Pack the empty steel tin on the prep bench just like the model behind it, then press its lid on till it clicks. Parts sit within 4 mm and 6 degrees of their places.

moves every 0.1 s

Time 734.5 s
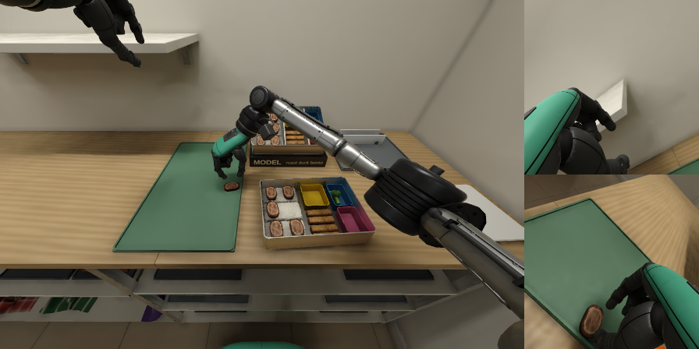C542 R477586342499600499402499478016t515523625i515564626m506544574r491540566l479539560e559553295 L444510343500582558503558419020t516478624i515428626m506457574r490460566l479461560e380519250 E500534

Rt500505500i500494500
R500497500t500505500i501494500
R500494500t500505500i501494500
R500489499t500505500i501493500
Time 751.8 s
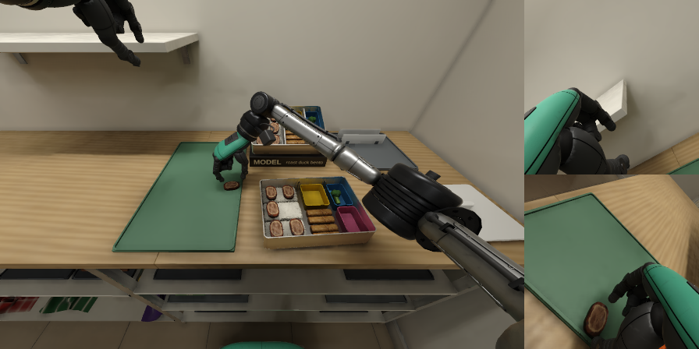C542 R477587343499600499402499479030t515514625i515575626m506543572r490540564l478539558e559556294 L444510342500582558503558419020t516478624i515428626m506457574r490460566l479461560e380519250 E500534

R499487499t500502500
Rt500503500i500497500m500500503r500500503l501500502
Rt500505500i500495500
Rt500505500i500495500r500500502
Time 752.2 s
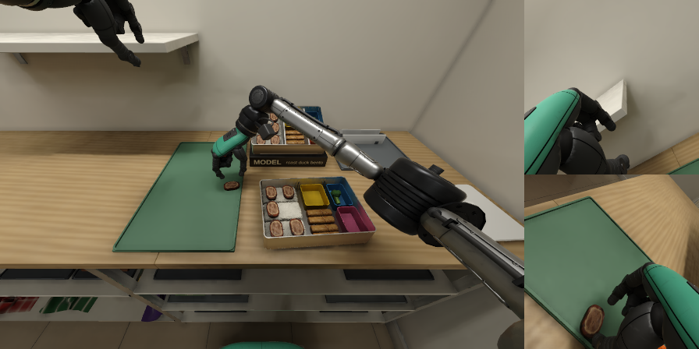C542 R477586342500600499402499478024t515518625i515571626m507543574r490540566l479539559e559553295 L444510343500582558503558419020t516478624i515428626m506457574r490460566l479461560e380519250 E500534

R500499500t500505500i500494500
Rt500505500i500494500
Rt500505500i500494500
Rt500505500i500494500
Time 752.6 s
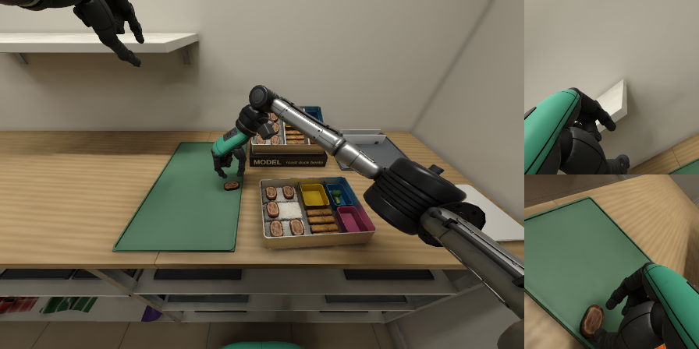C542 R477586343500600499402499478015t516524625i516564626m507543575r490540566l479539559e558553295 L444510343500582558503558419020t516478624i515428626m506457574r490460566l479461560e380519250 E500534

R500497500t499505500i500494500
R500493500t499505500i500494500
R500488499t500505500i501494500
R500486499t500502500i500499500
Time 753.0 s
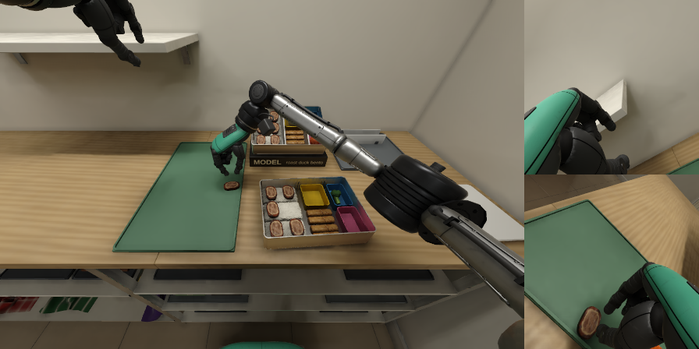C542 R477582342499600499402499478006t515529625i516557626m507543575r490540566l479539559e558552295 L444510343500582558503558419020t516478624i515428626m506457574r490460566l479461560e380519250 E500534

R499490500t500495500i499512500
R497496501499499500500t500489500i499518500
R497499501t500484500i499521500
Rt500483500i500518500
